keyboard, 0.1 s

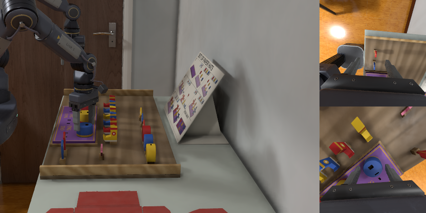R -244 561 1542, 1 100 -1, -47 0 -88, 74. L -373 448 2030, 0 100 0, 99 0 11, 74. Base. Camera 631, 1 30 95, 100 -4 0

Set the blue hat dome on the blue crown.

R> d16 r11 s7 e3
